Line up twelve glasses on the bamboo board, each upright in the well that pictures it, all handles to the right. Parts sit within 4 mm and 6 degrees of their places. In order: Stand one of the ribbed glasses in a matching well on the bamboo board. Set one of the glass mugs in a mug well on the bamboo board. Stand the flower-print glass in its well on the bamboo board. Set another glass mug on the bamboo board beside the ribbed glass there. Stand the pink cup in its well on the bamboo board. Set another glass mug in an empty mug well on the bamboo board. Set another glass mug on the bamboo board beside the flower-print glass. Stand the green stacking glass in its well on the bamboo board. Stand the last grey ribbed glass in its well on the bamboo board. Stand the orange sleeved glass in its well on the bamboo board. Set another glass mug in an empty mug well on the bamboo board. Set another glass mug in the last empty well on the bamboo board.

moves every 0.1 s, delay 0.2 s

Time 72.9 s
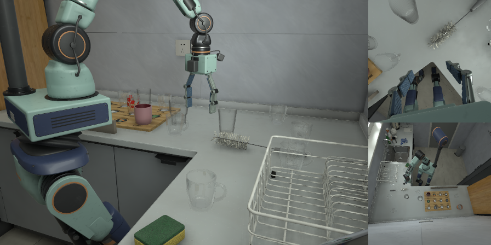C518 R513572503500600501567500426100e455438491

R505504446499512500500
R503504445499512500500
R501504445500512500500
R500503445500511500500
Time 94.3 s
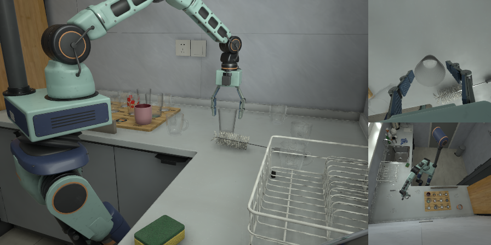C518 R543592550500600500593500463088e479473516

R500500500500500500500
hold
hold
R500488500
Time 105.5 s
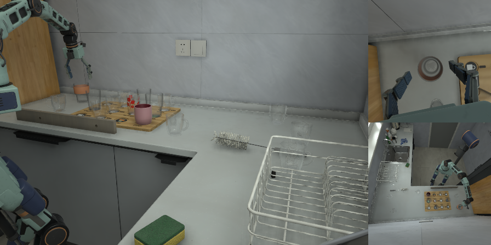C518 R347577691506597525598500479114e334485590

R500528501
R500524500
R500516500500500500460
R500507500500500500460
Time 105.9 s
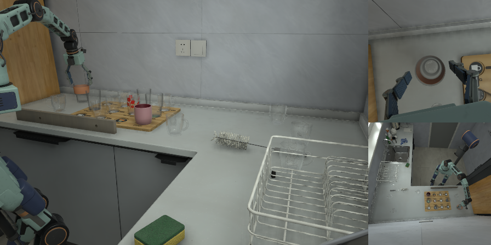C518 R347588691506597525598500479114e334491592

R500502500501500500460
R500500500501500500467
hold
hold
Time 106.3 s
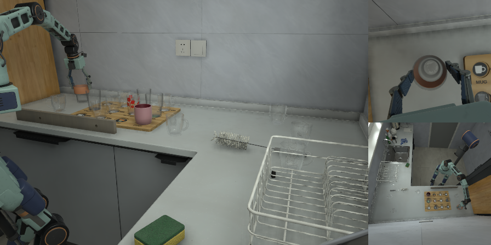C518 R347591691506596526598500479089e334491592

hold
hold
R500488500
R501476499500501500500
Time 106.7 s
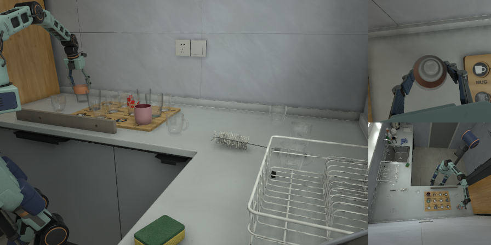C518 R347591691506597526598500479088e334491592

R506461493500502500500e497473491
R511454486500504500500
R513450483500505500500
R516452479499506500500
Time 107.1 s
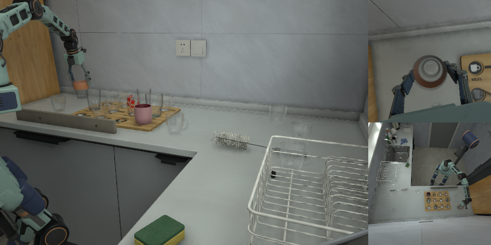C518 R349577688506596526597500476088e333480588

R522462473499508500500
R528471467500511500500
R531483461500512500500
R532491458499512500500
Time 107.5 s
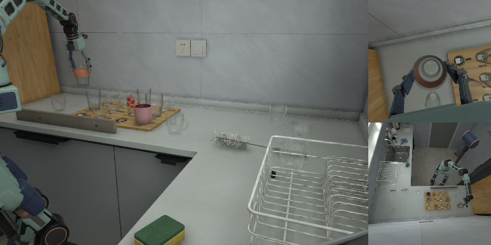C518 R357561679509596525594500467088e335463578

R533497458499513500500
R534498458499513500500
R534499457499513500500
R533498458499513500500
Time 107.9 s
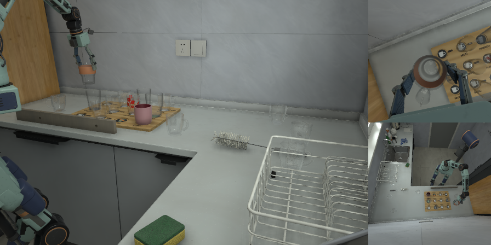C518 R371558661513596523586500450088e337451568

R534499457499513500500
R533499457499513500500
R534499457499513500500
R533498458499513500500
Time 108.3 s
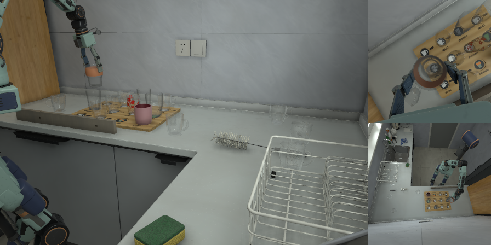C518 R385558642517597520575500434088e339444560

R533498458499513500500e503491487
R534498457499513500500
R534499457500513500500
R534499458500513499500
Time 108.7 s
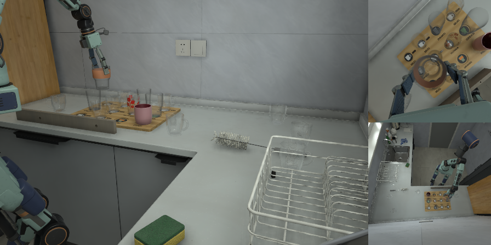C518 R401557621521597515559500419088e342440553

R532500458499513499500
R533502458499513500500
R533509459500513500500
R530518463500511500500
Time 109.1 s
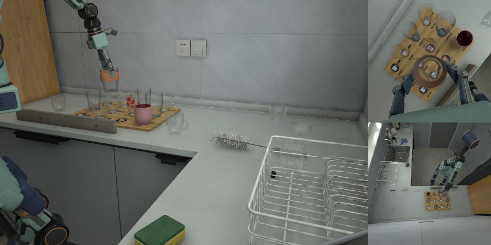C518 R415557603524597511542500409088e346438548

R519531475499507500500
R508539489499504500500
R502535497
R500524500
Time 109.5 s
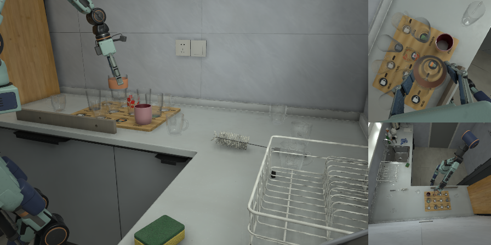C518 R424570592524597507531500405088e353442552

R499511500
hold
hold
hold
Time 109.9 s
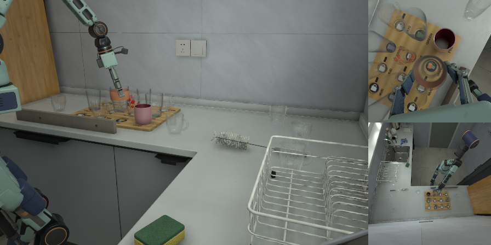C518 R424577592525597507531499405088e356445555

hold
R500507500
R499515500
R499521500
R500520500
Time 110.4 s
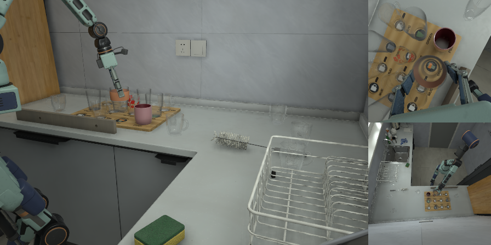C518 R424580592524597507531499405088e357446556

R500517500
R500512500
R499506500
R499503500500500500516
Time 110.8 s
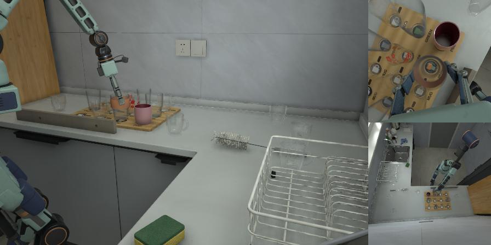C518 R424587592524597507531499405088e360450560

hold
R500501500500500500500
hold
hold
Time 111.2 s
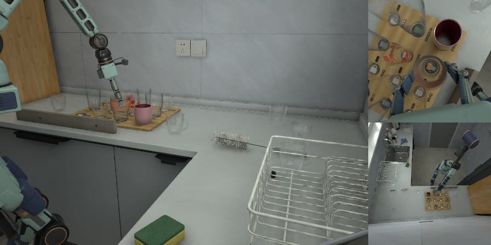C518 R424588592525597507531499405105e361450560

hold
R500490499
R500477499
R501463499
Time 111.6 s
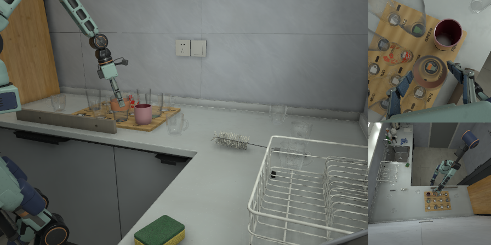C518 R424587592525597507531499405105e360450559

R505457497
R519462488499503502500
R533474479499505504500
R542487474499506505500
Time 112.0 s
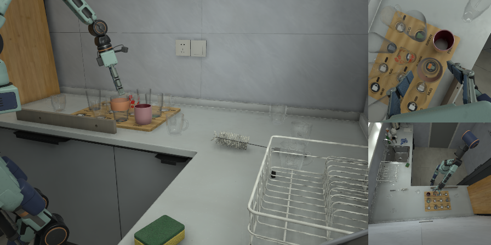C518 R427570589524597507529500404104e356442552

R544495472499507505496e528511499
R544502472498507505500e531516502
R545506473498507505500e535519501
R545508472499507504500e536521498
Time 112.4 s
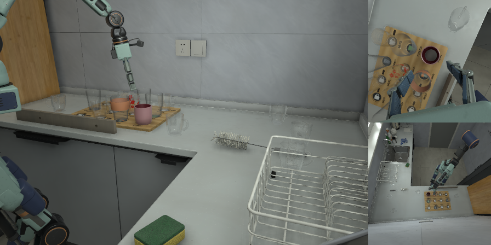C518 R448568576516599502519499402100e368446550

R544508472500507504500e536522496
R544507472500507504500
R544508472500507504500
R543510472499506505500
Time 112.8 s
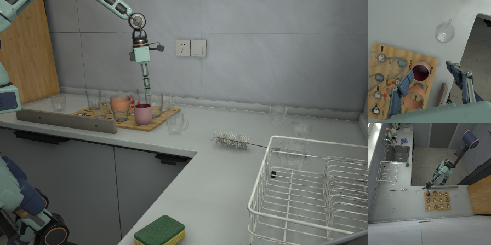C518 R467571564509600500508500400100e384456548

R542512473500506504500
R539519476500506503500
R532524480500505503500
R522523487500503502500
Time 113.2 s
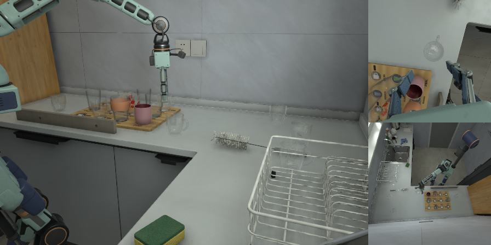C518 R484578552501600499499499400100e400472543

R513518492500502500500
R506509497
hold
hold
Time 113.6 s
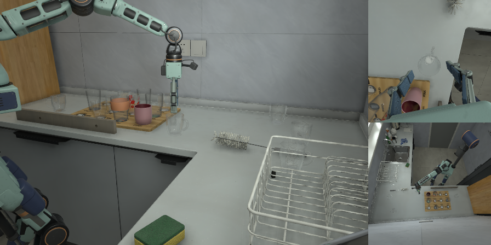C518 R489584549500600499496499400100e407482540

R500499500500500500500
hold
R500500500
R500502500
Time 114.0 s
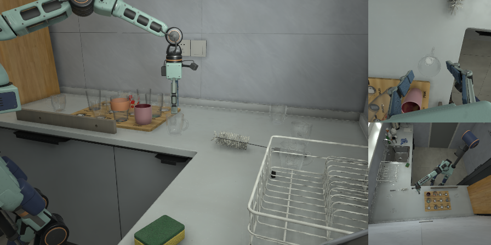C518 R489584549500600499496499400100e407482540

R500509500
R500517500
R500524500
R500527500
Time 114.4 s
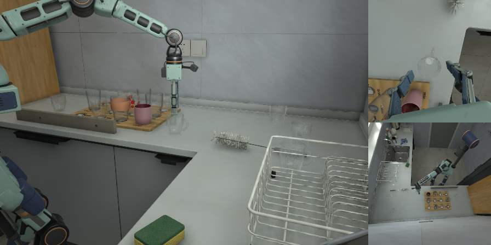C518 R489588549500600499496499400100e408484540

R500522500
R500515500500500500460
R500507500500500500460
R500503500500500500460
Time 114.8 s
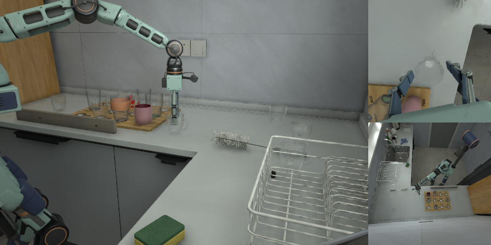C518 R489597549500600499497499400094e410489540

R500500500500500499468
hold
hold
hold
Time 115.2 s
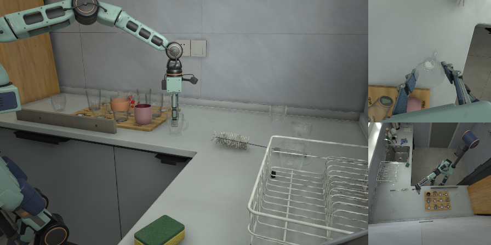C518 R489598549500600499497499400073e410489540

hold
R500489499
R500476499
R499460501
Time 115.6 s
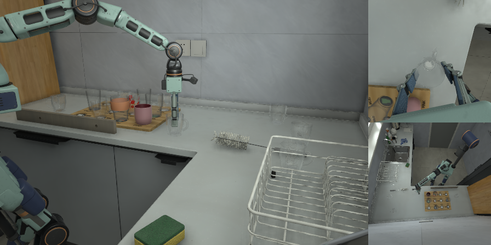C518 R489595549500600499496499400073e409488540

R496452503
R486453508500499501500
R475460513
R464471519500499500500e469463514
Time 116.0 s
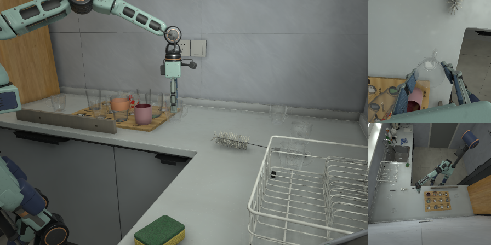C518 R486578551500600499497499400073e404476540

R457479523500498500500
R454484524500498501500
R454485523500498501500
R455485523500498501500
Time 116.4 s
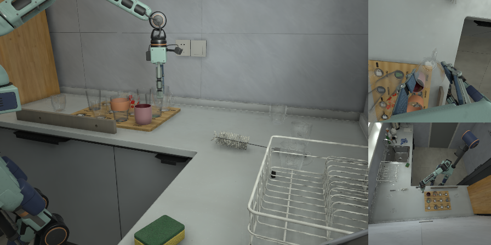C518 R469568560501600500499500400073e390460546

R454486524499498501500
R453490524499498501500
R453495525500498501500
R453498525500498501500
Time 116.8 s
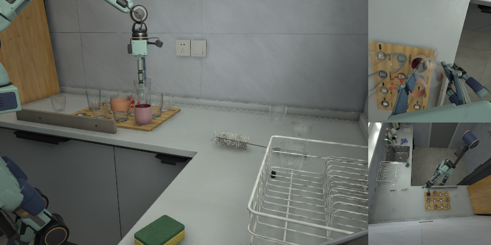C518 R447562572501600499503499400073e375450548

R453499525500498501500
R452500525
R453499524500498501500
R453499524
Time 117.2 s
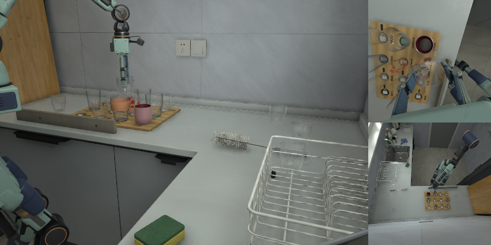C518 R429562581500600499505499400073e363443549

R452499525500498500500
R452500525500498500500e474494503
R452500525500497501500e476495504
R453500525
